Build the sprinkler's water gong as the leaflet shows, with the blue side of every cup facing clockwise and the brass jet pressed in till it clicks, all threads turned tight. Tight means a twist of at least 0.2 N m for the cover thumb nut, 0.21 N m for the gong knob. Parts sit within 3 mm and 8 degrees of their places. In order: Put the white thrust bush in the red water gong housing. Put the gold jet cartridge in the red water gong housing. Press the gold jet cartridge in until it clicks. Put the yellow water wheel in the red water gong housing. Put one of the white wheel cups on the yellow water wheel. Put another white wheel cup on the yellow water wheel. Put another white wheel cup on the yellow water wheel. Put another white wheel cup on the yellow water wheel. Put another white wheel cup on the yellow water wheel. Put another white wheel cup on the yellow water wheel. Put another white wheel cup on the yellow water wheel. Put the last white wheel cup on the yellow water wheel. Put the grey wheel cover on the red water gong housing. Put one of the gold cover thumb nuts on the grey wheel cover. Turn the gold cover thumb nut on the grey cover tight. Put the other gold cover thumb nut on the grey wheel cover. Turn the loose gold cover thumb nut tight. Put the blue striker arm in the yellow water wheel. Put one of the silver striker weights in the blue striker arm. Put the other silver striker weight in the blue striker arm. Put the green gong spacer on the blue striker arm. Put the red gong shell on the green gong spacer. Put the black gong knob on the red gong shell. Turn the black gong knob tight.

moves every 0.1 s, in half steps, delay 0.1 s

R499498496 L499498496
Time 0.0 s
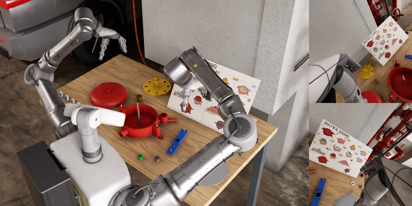C538 R536742557500600500581500558103t509490633i525612635m507613635r489613631e564707471 L447728633500600500419500442104t509510633i525388635m507387635r489387631e365738605

R499494496 L499492496
R499482496e499484503 L499480496e500482500
R499464496e499468503 L499464496e500466500
R499450496e499458503 L499450496e500452500
R499448496e497456503 L501446496e501448497
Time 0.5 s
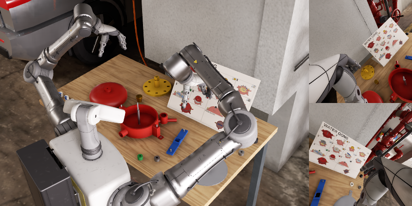C538 R536736557500600500581500558103t509490633i525612635m507613635r489613631e564703471 L447722633500600500419500442104t509510633i525388635m507387635r489387631e365734605

R499456498e499462503 L501456496e500456500
R501462497e501466504 L499462496e500462500
R501460497e501464504 L499460498e500460500
R499456496e499460503 L499456496e500456500
R499458496e499462503 L499458496e500460500
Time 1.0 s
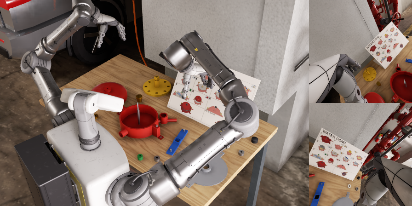C538 R536724557500600500581500558103t509490633i525612635m507613635r489613631e563691471 L448710633500600500419500442104t509510633i525388635m507387635r489387631e365722605

R499466496e501466504 L499466496e500466500
R499482496e503478503 L499480496e499480503
hold
hold
hold
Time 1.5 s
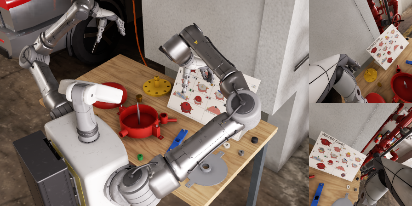C538 R536719557500600500581500558103t509490633i525612635m507613635r489613631e564684471 L447705633500600500419500442104t509510633i525388635m507387635r489387631e365716605

hold
hold
B499500506
B496500521
B492499538
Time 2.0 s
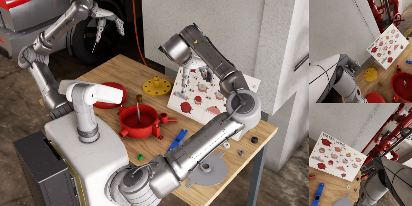C538 R535719558500600500580500560103t509490633i525612635m507613635r489613631e564684472 L445705633500600500420500440104t509510633i525388635m507387635r489387631e364715605

B489499551
B488499555
B489499551
B492499538
B496500520
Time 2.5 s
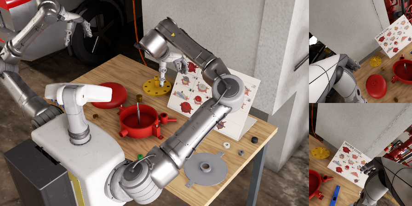C538 R510718571500600500568500573103t509490633i525612635m507613635r489613631e556684491 L409705628500600500432500427104t509510633i525388635m507387635r489387631e336716587

hold
hold
L500498498
hold
hold
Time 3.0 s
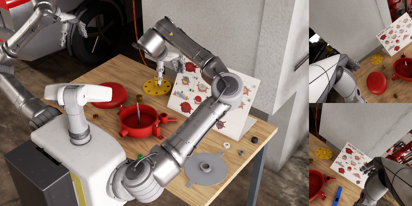C538 R509719572500600500567500575103t509490633i525612635m507613635r489613631e555684494 L406705627500600500433500425104t509510633i525388635m507387635r489387631e332715583

hold
hold
hold
hold
hold
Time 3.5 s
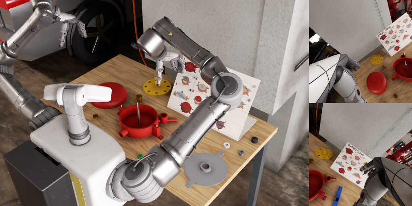C538 R509719572500600500567500575103t509490633i525612635m507613635r489613631e555684494 L406705627500600500433500425104t509510633i525388635m507387635r489387631e331715583

R498498496500500502500
R492502497503500508500
R483510496504500518500e508512499
R473514493505502530500e514518495
R461516492506504542500e519526492
R449514489505506554500e525534490
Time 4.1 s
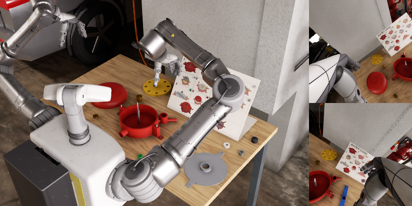C538 R504721572487599502567507574103t509490633i525612635m507613635r489613631e557686493 L406705627500600500433500425104t509510633i525388635m507387635r489387631e331715583

R438506484504510566500e531542485
R432494480502516580500e534548479
R429478477497522593500e539558472
R433456472492528603500e541564468
R447434471483534614500e543570462
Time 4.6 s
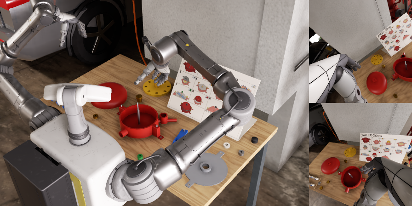C538 R485720569430571509558548566103t509490633i525612635m507613635r489613631e565697488 L406705627500600500433500425104t509510633i525388635m507387635r489387631e332715583

R469414473472540623500e542576456
R500396480461544632500e539580450
R537388490449544640500e537582444
R578392500440544646500e532584439
R620410511432544651500e529584431
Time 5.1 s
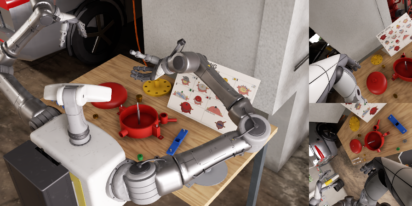C538 R479692565412475539487594530103t509490633i525612635m507613635r489613631e576715475 L406705627500600500433500425104t509510633i525388635m507387635r489387631e331715583

R658438517427542656500e525582425
R689474520425538658500
R711516518427538658500
R724554510430542653500
R726582492437548643500e506538413
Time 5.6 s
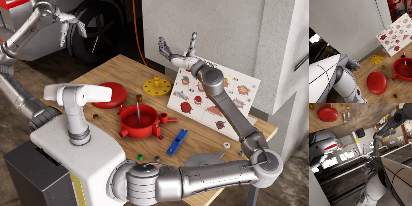C538 R527680573506459591401510511103t509490633i525612635m506613635r489613631e582733454 L406705627500600500433500425104t509510633i525388635m507387635r489387631e331716583

R716598471446554628500e502524417
R698608449451556613500e498514422
R676608427453558597500e497500426
R650606407454556585500e495488428
R623596396457554573500e493478432
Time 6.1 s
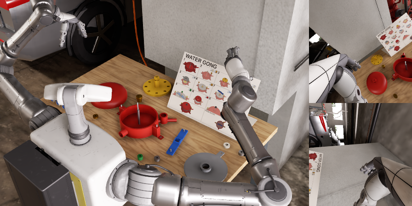C538 R585709564549546574459436566103t509490633i525612635m506613635r489613631e583737430 L406705627500600500433500425104t509510633i525388635m507387635r489387631e331716583

R596586388460550564500e492472436
R567578385461544558500e490472441
R543568387463538552500e491470453
R524556393464532546500e492470461
R511544405468528539500e491474467
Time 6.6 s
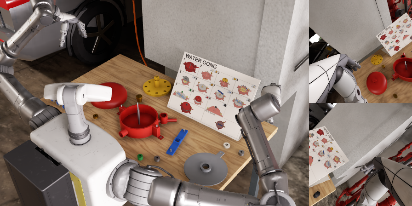C538 R607735533529591531526462589103t509490633i525612635m506613635r489613631e581731413 L406705627500600500433500425104t509510633i525388635m507387635r489387631e331716583

R502532415471524533500e492474475
R495526426476518526500e492482477
R492518442482514522500
R492510457485510515500
R493504473489506509500
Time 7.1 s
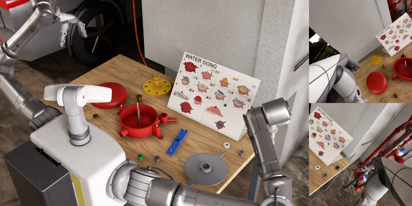C538 R607745511504600505550494586103t509490633i525612635m506613635r489613631e578725404 L406705627500600500433500425104t509510633i525388635m507387635r489387631e332716583

R497500486494502505500
hold
hold
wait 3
R498498496
hold
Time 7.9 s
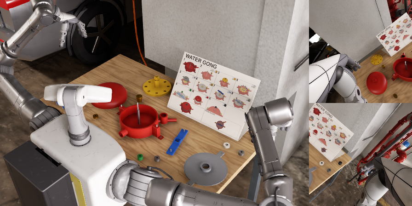C538 R606746508500600500552500585103t509490633i525612635m506613635r489613631e577723403 L406705627500600500433500425104t509510633i525388635m507387635r489387631e332716583

hold
hold
L500500498
L504506504
L513514511500500498500e507504507
L524524518498500498500e511510513
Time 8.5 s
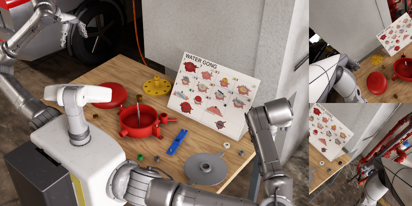C538 R606746507500600500552500585103t509490633i525612635m506613635r489613631e577723403 L407706628500600500433500425104t509510633i525388635m507387635r489387631e332716583

L535536525498500496500e516514517
L545546530498502496500e520516520
L557554531e527518526
L567558530500504498500e531522529
L575562527500506496500e537524533
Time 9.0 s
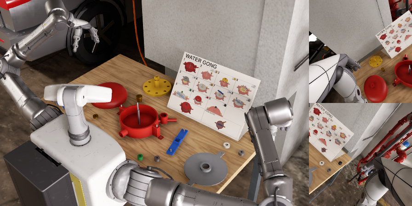C538 R606746508500600500552500585103t509490633i525612635m506613635r489613631e577723403 L420718636502600497432499426104t509510633i525388635m507387635r489387631e336719588

L581566522500508496500e539524532
L584564516502508498500e543516532
L583562510504510500500e543514530
L581556504504510500500e543510528
L572550499504510500500e541504524
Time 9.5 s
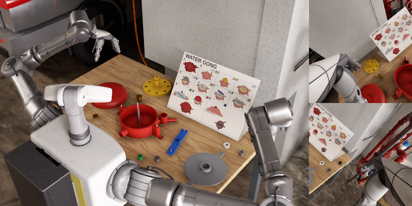C538 R606746508500600500552500585103t509490633i525612635m506613635r489613631e577723403 L442735641501600497427499432104t509510633i525388635m507387635r489387631e347723596

L562542494504510502500e534506521
L549534491504510500500e532504517
L537524492504506500500e521504512
L522516494502504500500e517502508
L508506497
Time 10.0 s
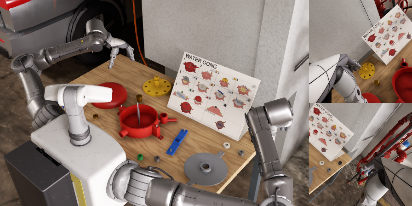C538 R606746507500600500552500585103t509490633i525612635m506613635r489613631e577723402 L456745641500600500422500437104t509510633i525388635m507387635r489387631e355724601

hold
hold
hold
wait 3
L498496496
hold
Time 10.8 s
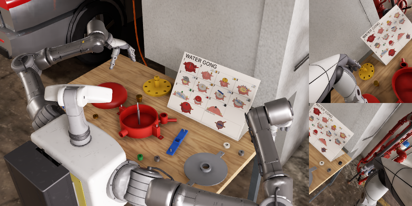C538 R606746507500600500552500585103t509490633i525612635m506613635r489613631e577723403 L457746641500600500422500438104t509510633i525388635m507387635r489387631e356724601

hold
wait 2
L498498498i498500500m499510500r500504501
Li495500500m498537491r499525499
Li493500500m499558467r499561478
Li494500500m501548451r500562450
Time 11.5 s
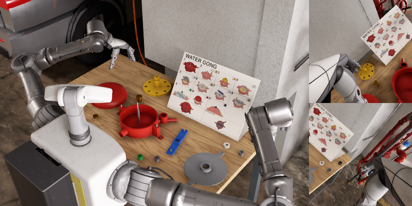C538 R606746508500600500552500585103t509490633i525612635m506613635r489613631e577723403 L456746641500600500422500438098t509510633i522388635m505404634r488396632e355723601

Lm501524462r502535446
Lm501506484r501508466
Lm501502493r501499489
Lm500500494r500500496
Lr500500498
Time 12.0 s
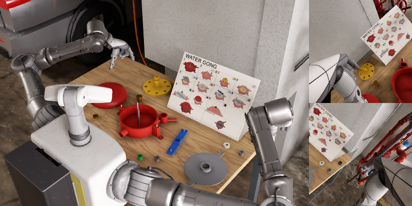C538 R606746507500600500552500585103t509490633i525612635m506613635r489613631e577723403 L456746641500600500422500438074t509510633i517388634m506453585r489457573e355723601

hold
L500498498t501497501i500505501
L517504488t501494501i500509501
L538514474498502498500t502491501i500511501
L560524460498504498500t502490500i500510500
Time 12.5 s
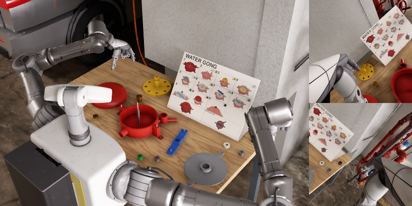C538 R606745507500600500552500585103t509490633i525612635m506613635r489613631e577723403 L459746639500600500421500438065t509505634i517396635m506453580r489457572e357724602

L576530450498506498500t502491500i500510498
L583532448496508496500t502491498i500510494
L583534448495508494500t502491495i499510492
L581534446495508494500t503490492i500509491
L581534446494508497500t503490490i500504495
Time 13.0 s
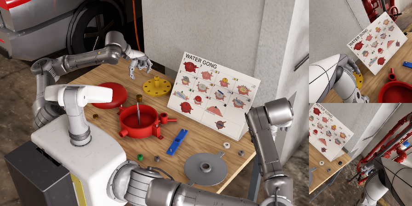C538 R606746508500600500552500585103t509490633i525612635m506613635r489613631e577723403 L481755626503600496418500443039t512489631i516414628m506453580r489457572e372734608

L583534448493510495500t502491493i500504497
L583534448493510495500t501498497i500503499
L581534448493510495500t500500499
L582536450493510495500
L582536450493510495500t500498500i500501500
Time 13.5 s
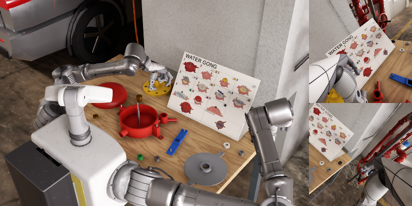C538 R606746507500600500552500585103t509490633i525612635m506613635r489613631e577723402 L504765612505599489413499451029t514481622i517420624m506453580r489457572e393745610

L580536450491510495500t500499501i500502500
L579538448491510495500t500493500i501509498m500500498r500500498
L580538450493510495500t500499500i500499500m501500500r501500500
L580536450493510495500t500500499i500497500m500500501
L580538450493512495500r500500501
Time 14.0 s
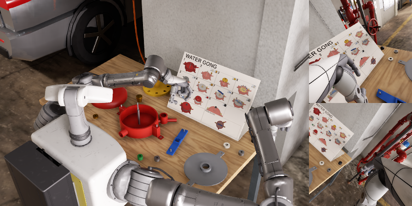C538 R606746507500600500552500585103t509490633i525612635m506613635r489613631e577723402 L527776598507598481408499460023t515477622i517423623m507453579r490457571e414754607

L580540452493510495500
L580542452491508495500e569522469
L580542452491508495500
L578542452493508495500
L576546452496508496500
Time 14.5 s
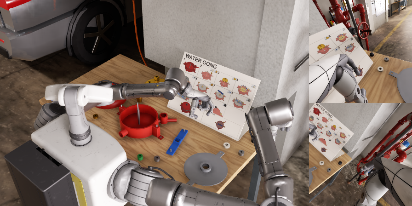C538 R606746507500600500552500585103t509490633i525612635m506613635r489613631e577723402 L550787584508596473405499469026t515478622i517420623m506453580r489457571e434760600

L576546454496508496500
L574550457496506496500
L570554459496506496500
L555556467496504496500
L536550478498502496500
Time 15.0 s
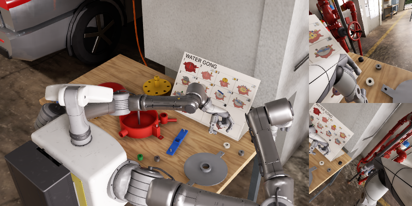C538 R606746507500600500552500585103t509490633i525612635m506613635r489613631e577723402 L571802571507594468403499476026t515478622i517420623m506453580r489457571e453765587

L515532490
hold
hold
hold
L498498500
